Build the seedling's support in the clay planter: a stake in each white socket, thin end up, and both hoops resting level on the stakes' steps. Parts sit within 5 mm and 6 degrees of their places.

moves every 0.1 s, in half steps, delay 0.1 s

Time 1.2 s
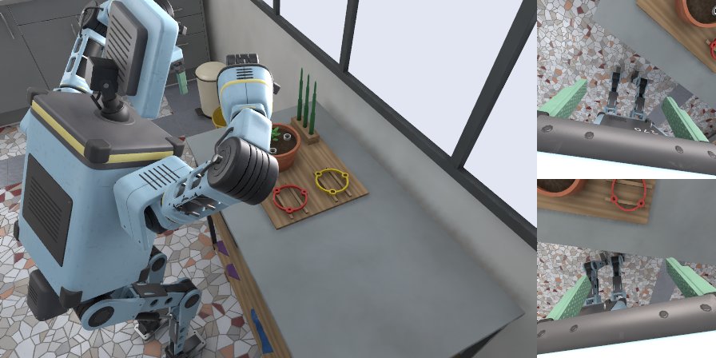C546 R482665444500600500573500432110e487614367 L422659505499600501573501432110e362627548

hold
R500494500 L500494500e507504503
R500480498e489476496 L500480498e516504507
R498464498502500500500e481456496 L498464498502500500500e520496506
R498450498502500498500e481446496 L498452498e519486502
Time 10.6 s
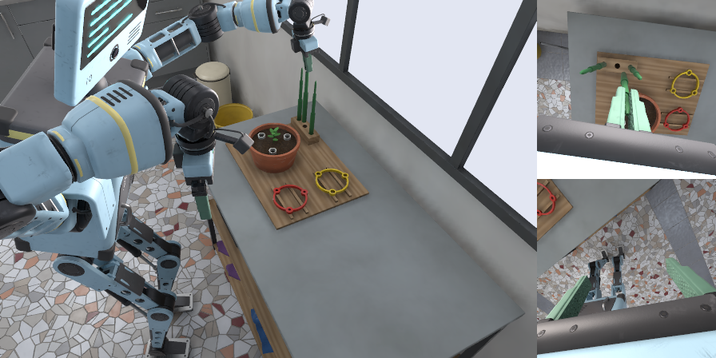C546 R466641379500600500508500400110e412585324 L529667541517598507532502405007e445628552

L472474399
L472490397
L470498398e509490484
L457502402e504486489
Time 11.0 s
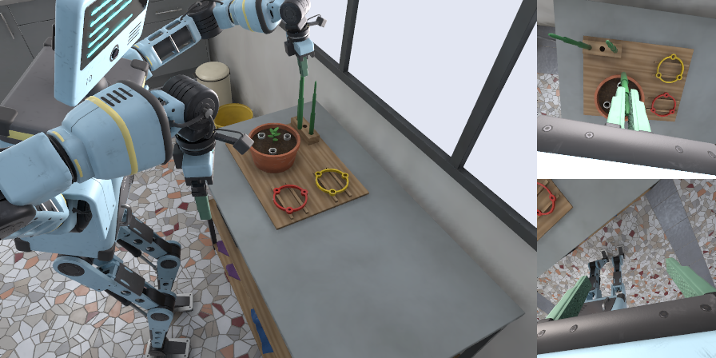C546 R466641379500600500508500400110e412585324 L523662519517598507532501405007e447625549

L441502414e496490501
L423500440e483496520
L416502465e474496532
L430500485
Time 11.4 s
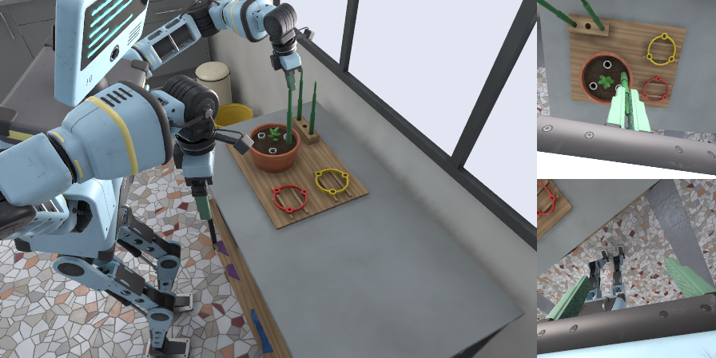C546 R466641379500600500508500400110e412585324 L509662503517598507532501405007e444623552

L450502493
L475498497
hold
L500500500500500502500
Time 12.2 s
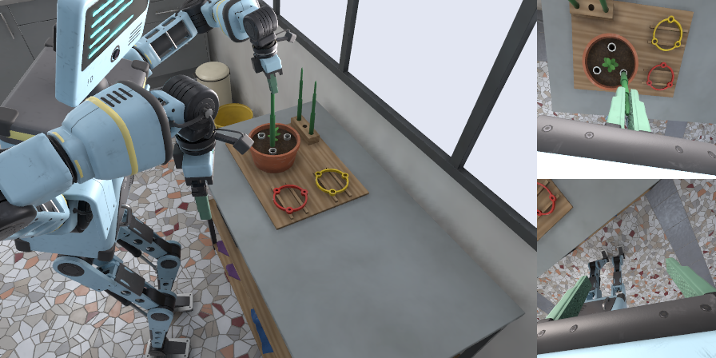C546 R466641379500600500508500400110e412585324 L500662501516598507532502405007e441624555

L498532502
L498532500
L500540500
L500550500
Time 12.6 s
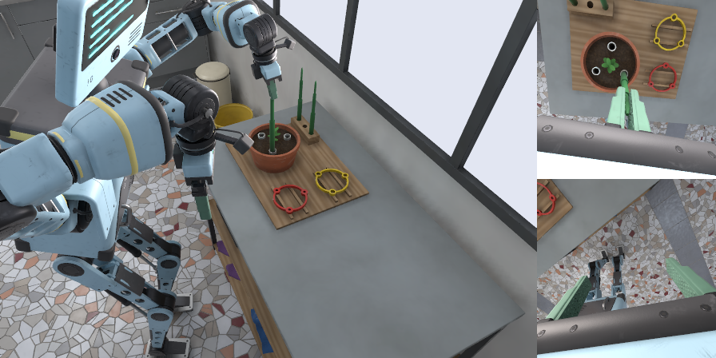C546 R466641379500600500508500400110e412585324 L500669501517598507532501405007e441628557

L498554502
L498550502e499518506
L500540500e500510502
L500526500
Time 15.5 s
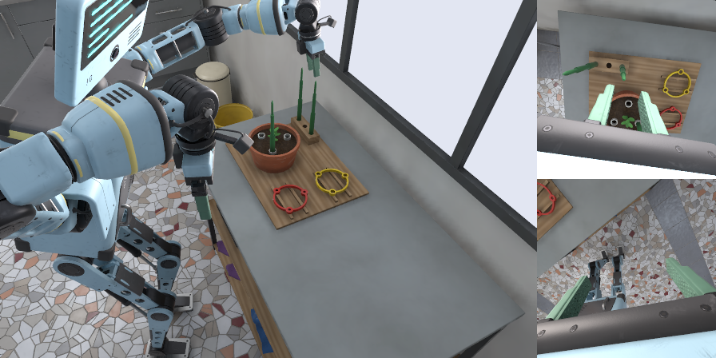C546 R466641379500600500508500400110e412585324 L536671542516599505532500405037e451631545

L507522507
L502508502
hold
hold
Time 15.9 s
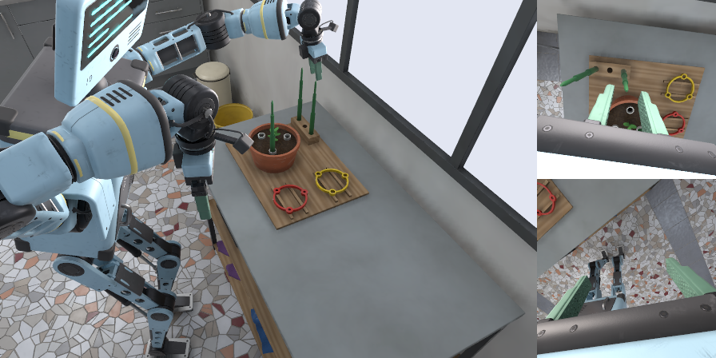C546 R466641379500600500508500400110e412585324 L537674542516598506532500405037e452632545

L502522502500500500487
L505542503
L505558503502498502500
L502560502e501520504
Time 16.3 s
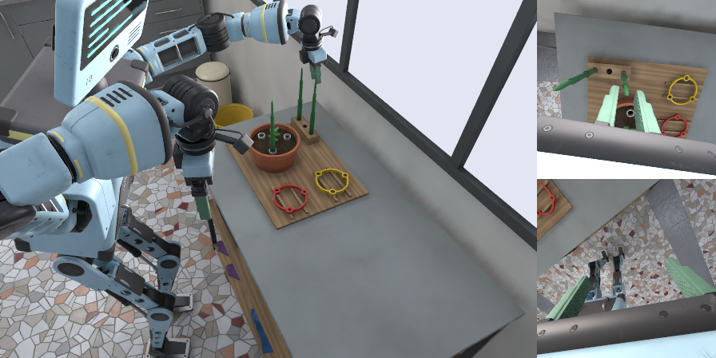C546 R466641379500600500508500400110e412585324 L537682543516599507532501405024e452636545

L500554498500500500500
L500540500
L500522500
L500508500
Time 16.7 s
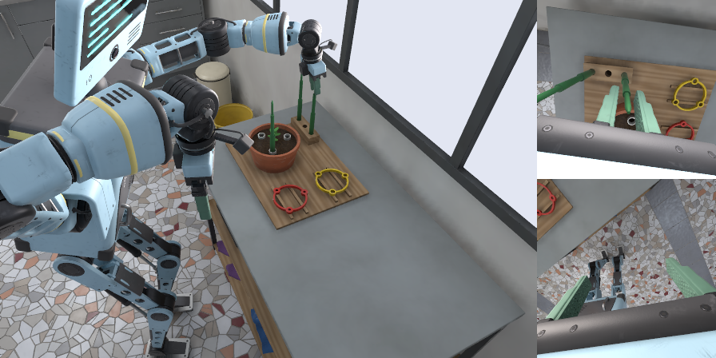C546 R466641379500600500508500400110e412585324 L537691543516599507532501405024e452640547

hold
L500500500500500500476
hold
hold
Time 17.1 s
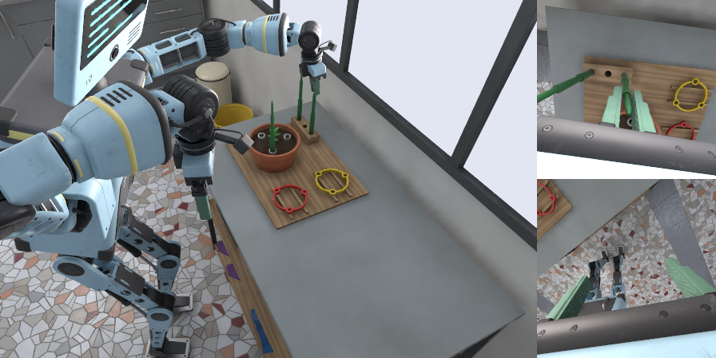C546 R466641379500600500508500400110e412585324 L537691543516598507532501405007e452640547

hold
hold
hold
L500482500
L500464498
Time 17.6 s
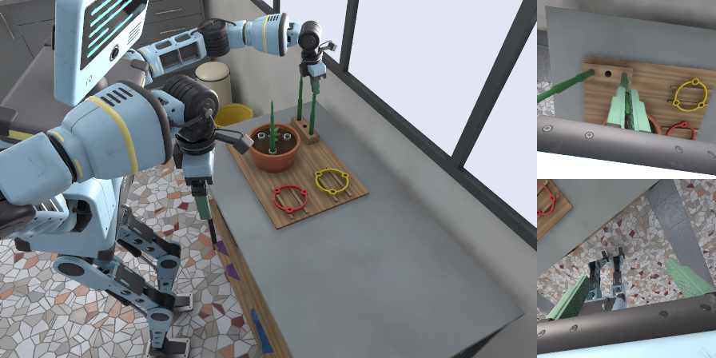C546 R466641379500600500508500400110e412585324 L538689543516599507532501405007e452639546

L500448498
L497442496
L490434492
L481434485
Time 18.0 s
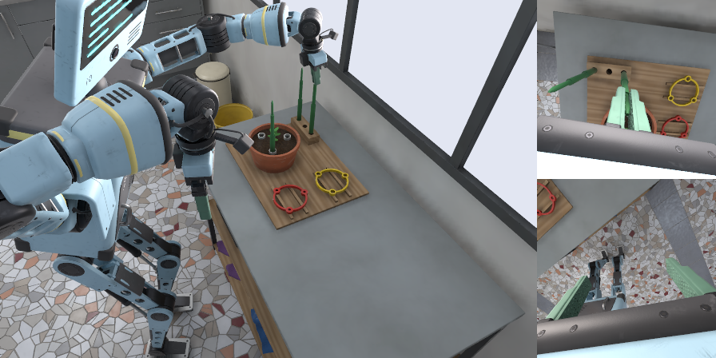C546 R466641379500600500508500400110e412585324 L537677542516598507532501405007e452634545

L469430475e481462516
L456430462e472462524
L441448450e468472533
L434470444
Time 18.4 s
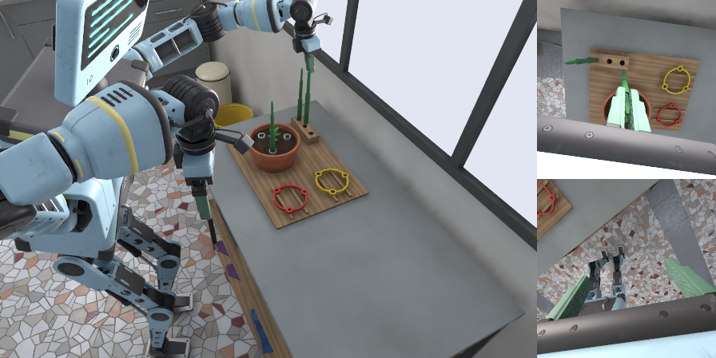C546 R466641379500600500508500400110e412585324 L528663534516598507532501405007e446627551

L434488444
L441500448
L454502460
L468502472
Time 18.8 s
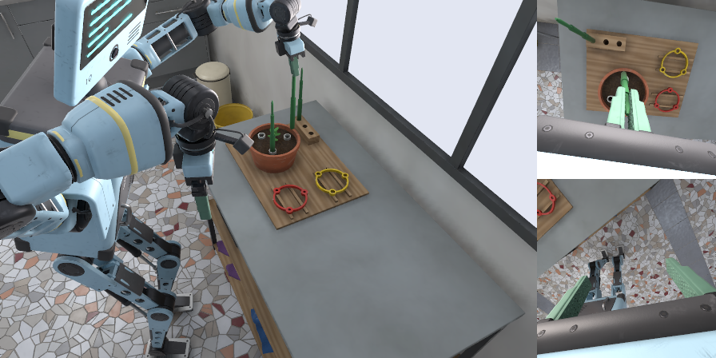C546 R466641379500600500508500400110e412585324 L515662523516598507532501405007e441626557

L485502485
hold
hold
hold
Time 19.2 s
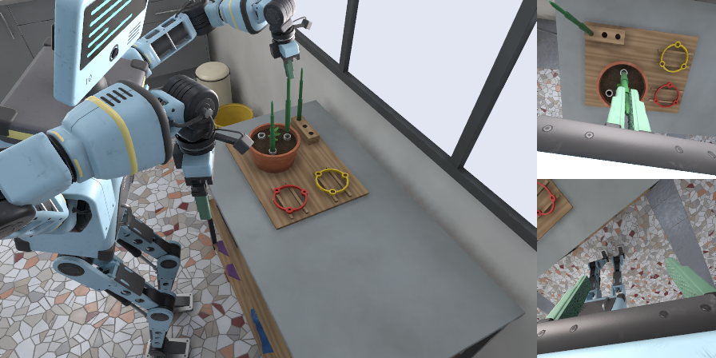C546 R466641379500600500508500400110e412585324 L513662521516598507532501405007e440626557

L500514498
L500528498
L500534500
L500534502e497510507
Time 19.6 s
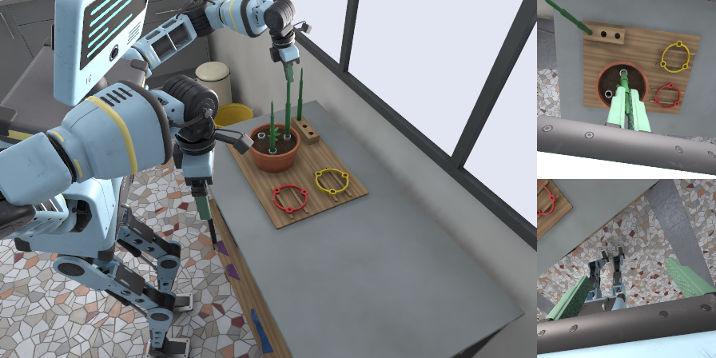C546 R466641379500600500508500400110e412585324 L513666521516598507532501405007e440628558

L500540500e497512507
L500548500e499516506
L500554502
L500554502
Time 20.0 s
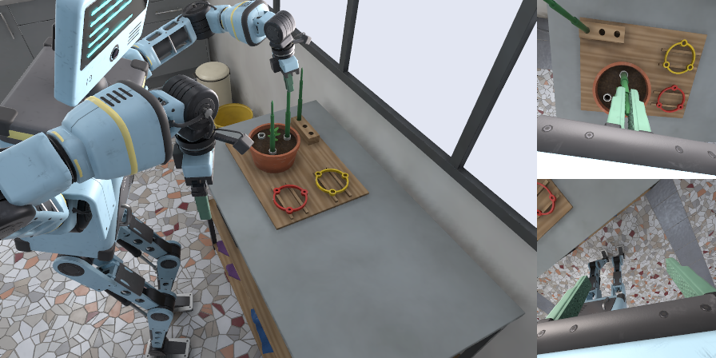C546 R466641379500600500508500400110e412585324 L513677521516598507532501405007e440632559

L500542500
L500528500
L500512500
hold
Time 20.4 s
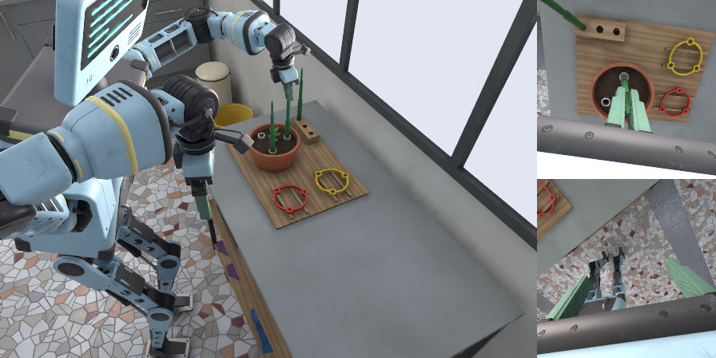C546 R466641379500600500508500400110e412585324 L513683521516599506532501405007e440635560

hold
L500504500500500500519
hold
hold
hold
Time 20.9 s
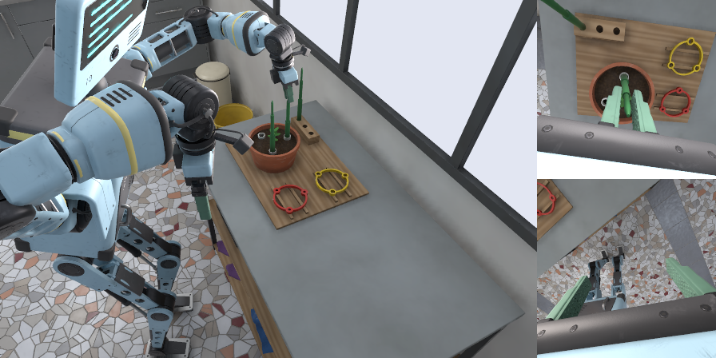C546 R466641379500600500508500400110e412585324 L513684521516599506532501405024e440635560

hold
L500498500
hold
hold
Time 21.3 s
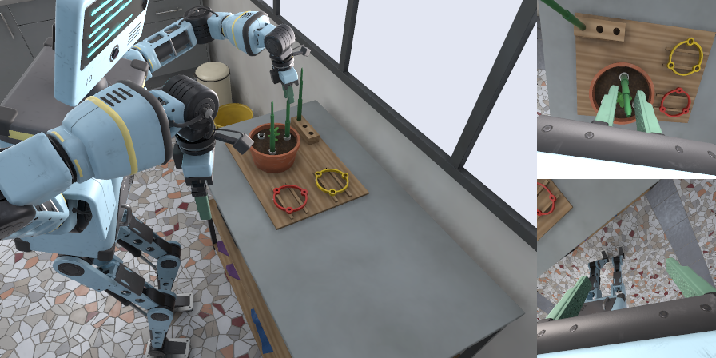C546 R466641379500600500508500400110e412585324 L513684521516598506532501405026e440635560

hold
hold
L500482500
L500462502
L501440506
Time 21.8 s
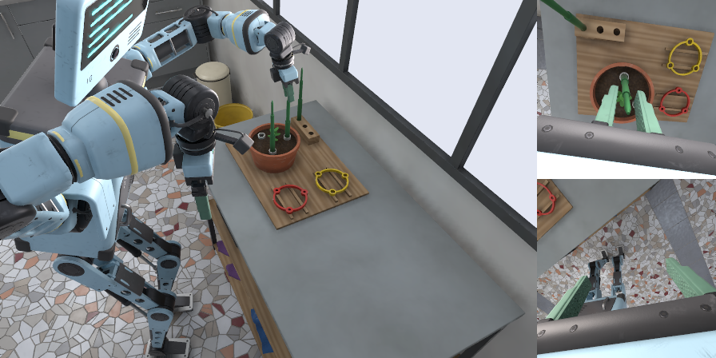C546 R466641379500600500508500400110e412585324 L513681521516598506532501405026e440635560

L505430515500500500511e498466492
L515442546
L523468575
L526496591
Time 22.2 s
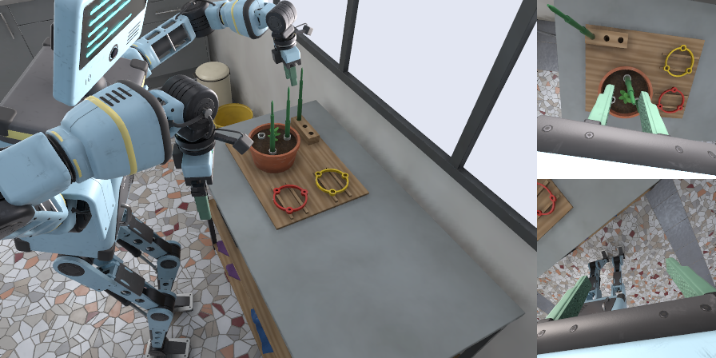C546 R466641379500600500508500400110e412584324 L516668531516598506532501405037e439629560

L528510594
L528516592
L528516590
L527514586e503506495
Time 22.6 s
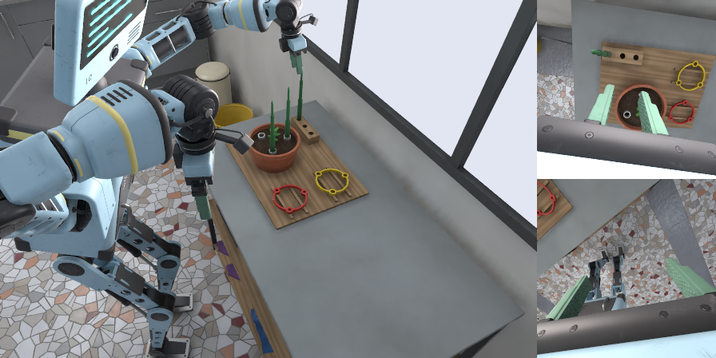C546 R466641379500600500508500400110e412584324 L522670551516599506532501405037e439632560

L523516579500500498500e511500492
L518510560
L512506540
L506506519
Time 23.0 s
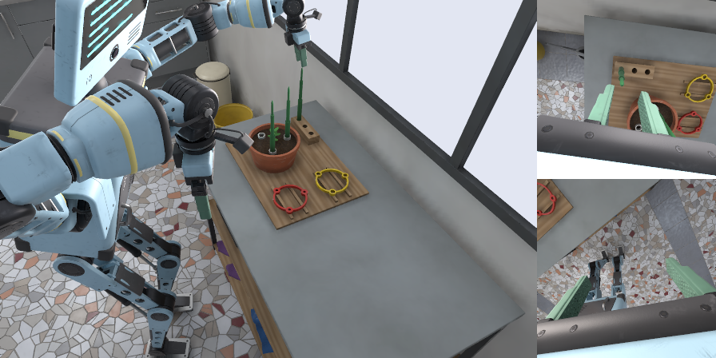C546 R466641379500600500508500400110e412585324 L526673564516599505532500405037e441632559

hold
L502498500
hold
hold
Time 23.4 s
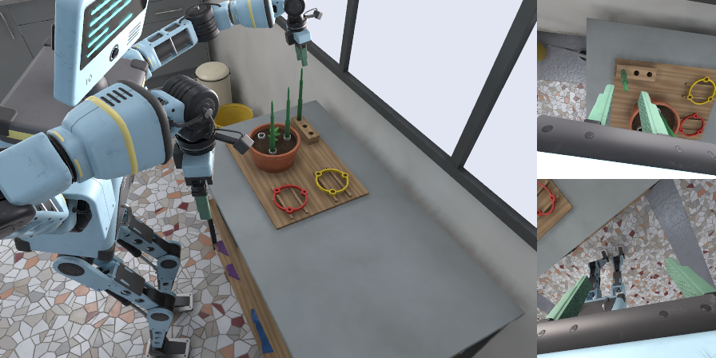C546 R466641379500600500508500400110e412585324 L526673565516598506532500405037e441633558

L500520500502502502487
L502542500
L502558500
L500560500
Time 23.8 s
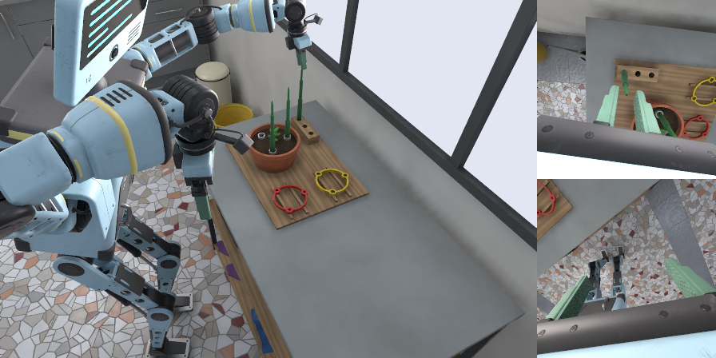C546 R466641379500600500508500400110e412585324 L526681565516599507531501405024e441636559

L500554500
L500542502
L500522500
hold
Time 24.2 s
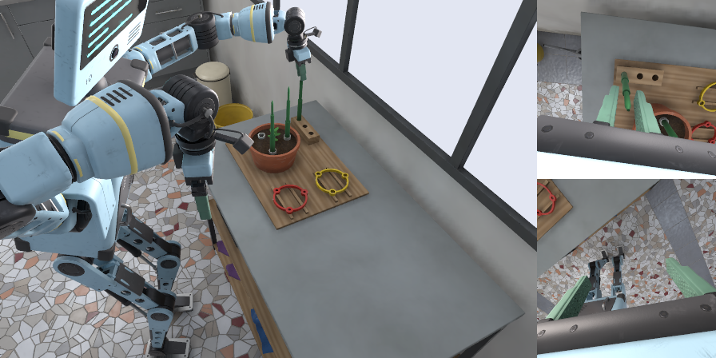C546 R466641379500600500508500400110e412585324 L526690565516599506531501405024e440640560

L500500500
L500500500500500500476
hold
hold
hold
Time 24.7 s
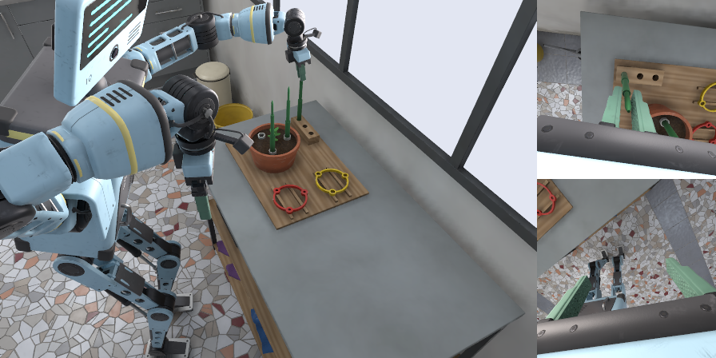C546 R466641379500600500508500400110e412585324 L526690565516599506531501405007e440640560

hold
hold
L500480500
L500458500
L499440496
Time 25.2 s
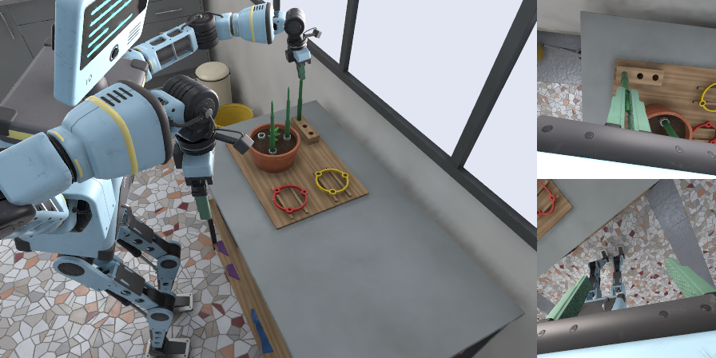C546 R466641379500600500508500400110e412585324 L526687565516599506531501405007e441639560

L495434493e499466494
L479430478e485462507
L464432460
L451436446
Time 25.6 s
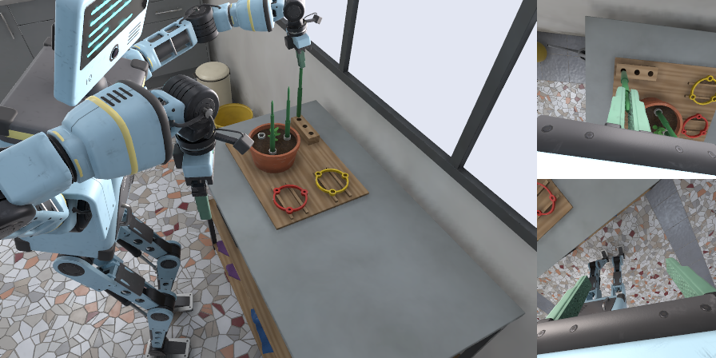C546 R466641379500600500508500400110e412585324 L524673561516598507531501405007e438632561

L443440436
L435458425
L429478420
L427492418e471492520
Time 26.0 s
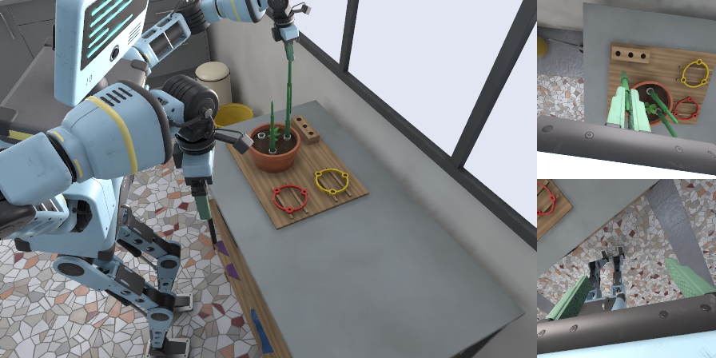C546 R466641379500600500508500400110e412585324 L513662549516598507532502405007e432629565

L427502418
L429504420
L435504427
L450502442
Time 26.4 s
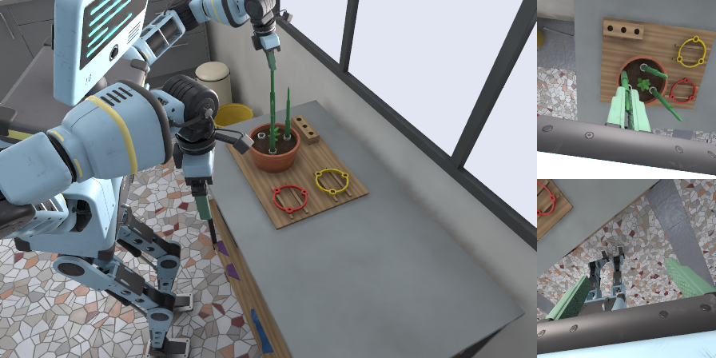C546 R466641379500600500508500400110e412585324 L496662530517598507531501405007e425628569

L466502462
L484502481
L495502493
hold
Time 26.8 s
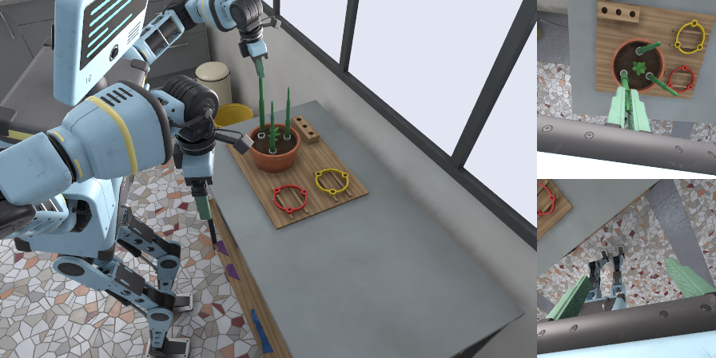C546 R466641379500600500508500400110e412585324 L490662523516598507532501405007e425628570

hold
L500514500
L498526500
L498532500
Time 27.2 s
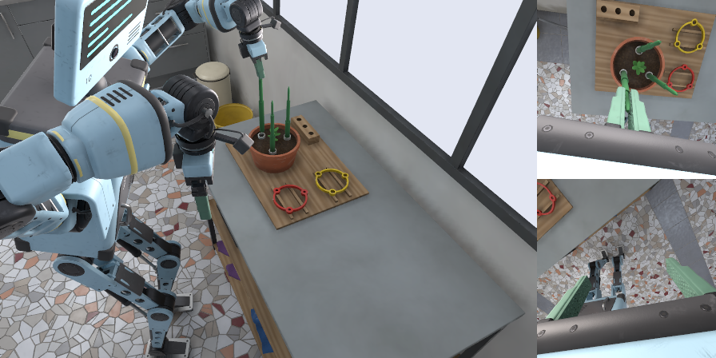C546 R466641379500600500508500400110e412585324 L490664523516598507531501405007e425629570

L500530500
L498538500e495508505
L500548502
L500550502
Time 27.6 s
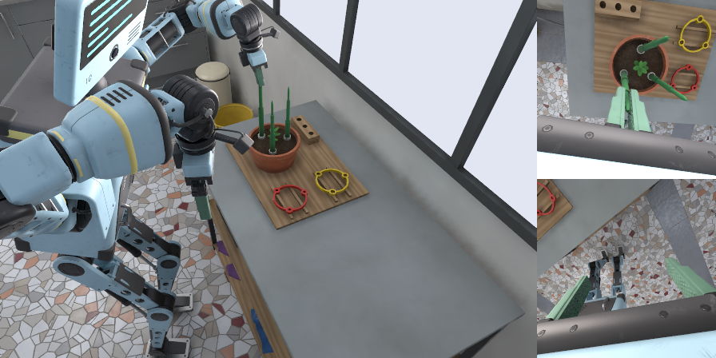C546 R466641379500600500508500400110e412585324 L489672523516599506531501405007e424632571

L500550502
L500540502502500500500
L500528502
hold
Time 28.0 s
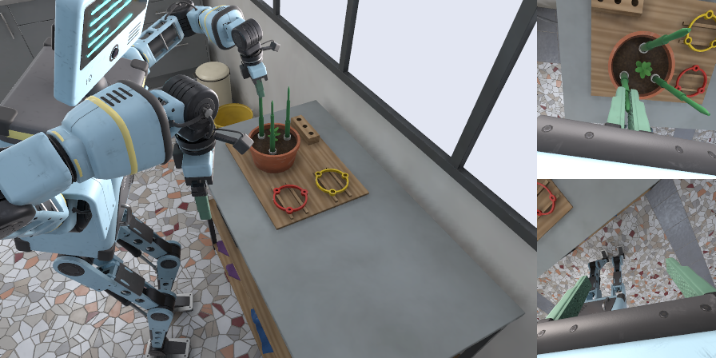C546 R466641379500600500508500400110e412585324 L489681523516599506531501405007e424635572

L500504500
hold
hold
L500504502500500500519
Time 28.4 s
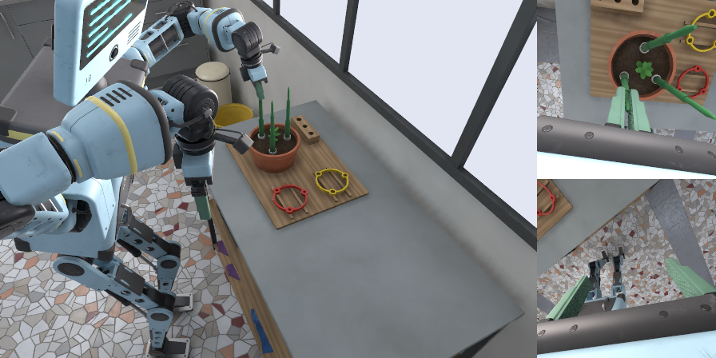C546 R466641379500600500508500400110e412585324 L489682523516599506531501405007e424636572

hold
hold
hold
L500498500
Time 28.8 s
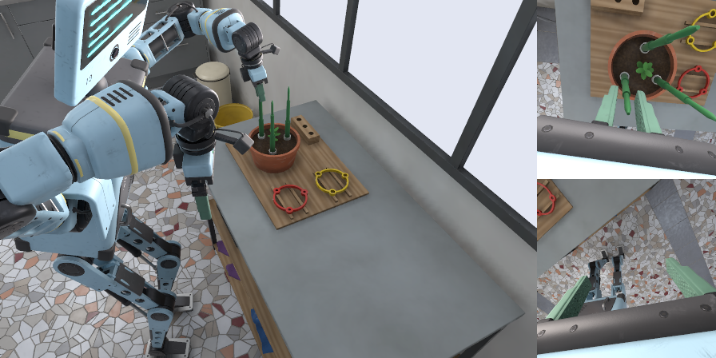C546 R466641379500600500508500400110e412585324 L489683523516599506531501405026e424636572

hold
hold
hold
L500482500
L500462500
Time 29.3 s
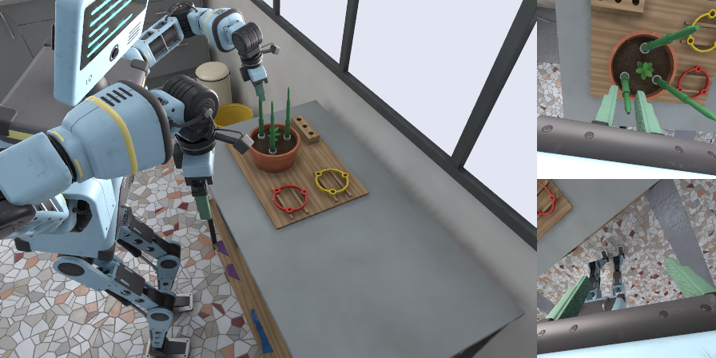C546 R466641379500600500508500400110e412585324 L489682523516599506531501405026e424635572

L500444498
L500436498e504470491
L500442500
L500460500
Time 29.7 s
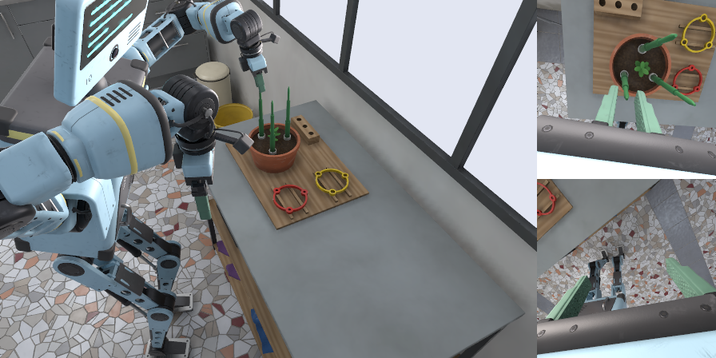C546 R466641379500600500508500400110e412584324 L489670523516598506531501405026e424630571

L500482500
L500494500
hold
hold
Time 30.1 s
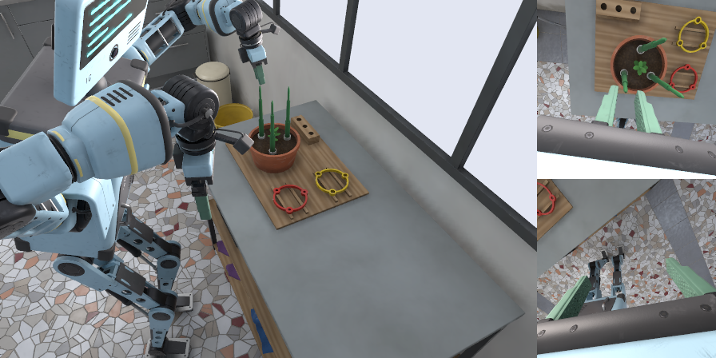C546 R466641379500600500508500400110e412584324 L489666523516599506531501405026e424629570

B500499500
B501497502
B501494503
B502491505
B503487507
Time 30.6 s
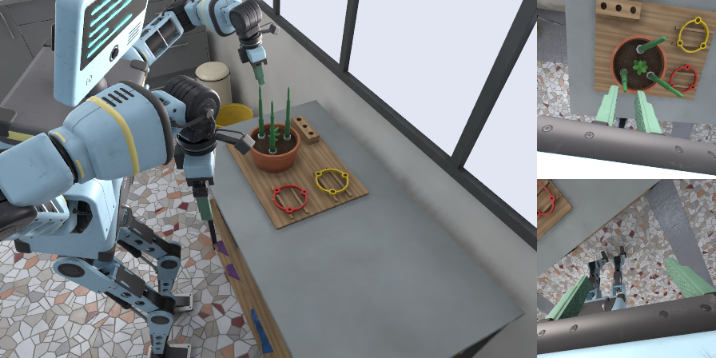C546 R467641378500600500509500400110e413584322 L489666522516599506532501405026e424629569

B504484508
B504481509
B505478511
B506476513
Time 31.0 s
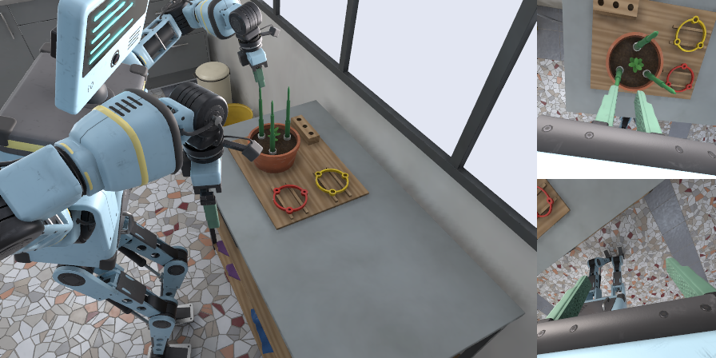C546 R470641373500600500511500401110e417584317 L489666518516599507535501406026e423629564

B507474514
B507471515
B507469516
B508467517
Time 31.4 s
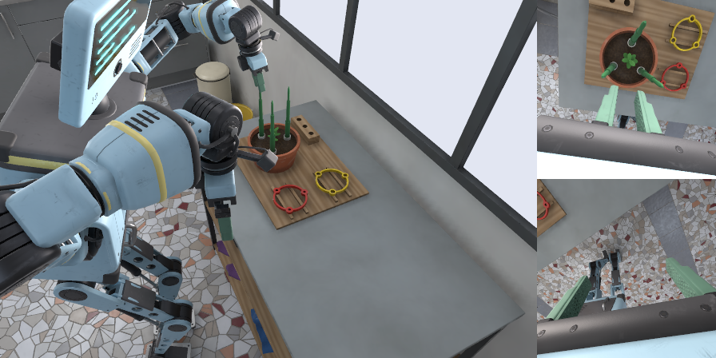C546 R478641365500600500516500401110e428584305 L489666510515599508539501408026e421629552

B508465518
B509464519
B509463520
B509462520
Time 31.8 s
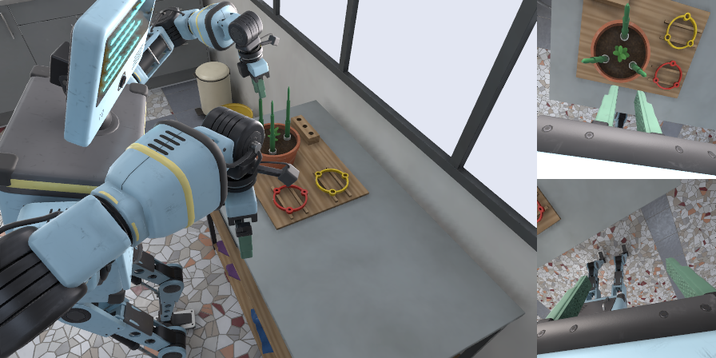C546 R487641355500600500521500402110e441584293 L490666501515599509544501410026e419629539

B509461520
B510461520
B510461521
B509461521
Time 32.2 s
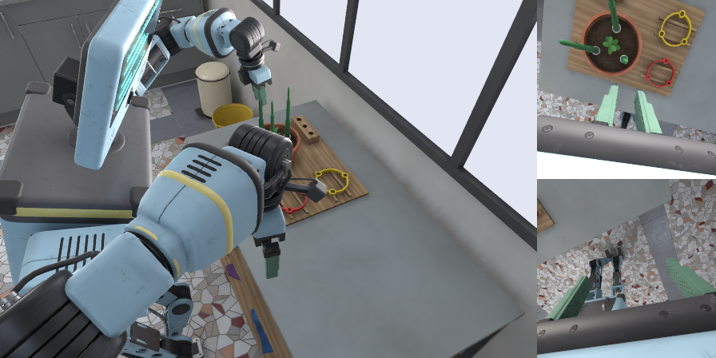C546 R497641346500600500527500404110e455584281 L491666491514598510550501413026e418629525

B509461520
B509462519
B509463519
B509464519
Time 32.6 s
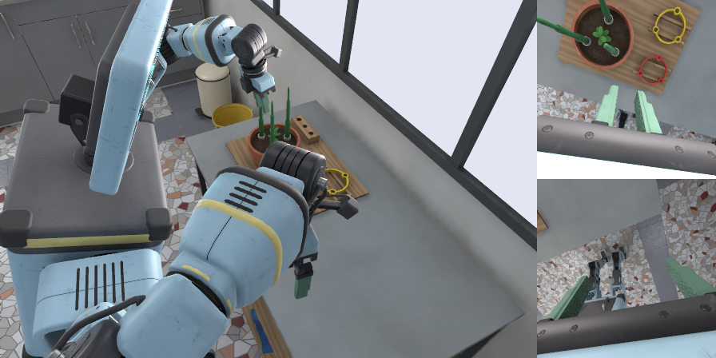C546 R508641337500600500533500406110e469584270 L493666482514598510555501416026e418629511

B508466518
B508468517
B507469516
B507471515
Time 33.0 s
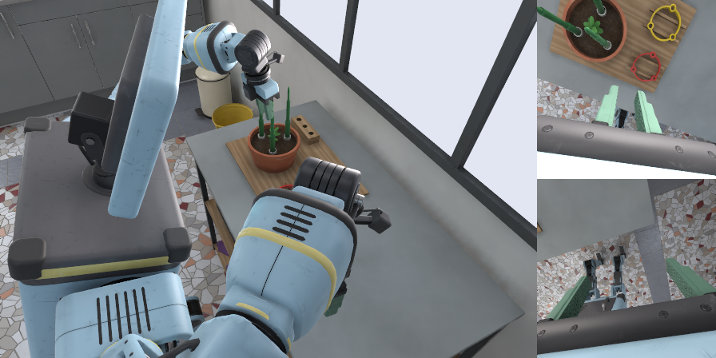C546 R517641330500600500538500408110e483584261 L495666474513598511559501419026e419629499

B506474514
B506477512
B505479511
B504482509
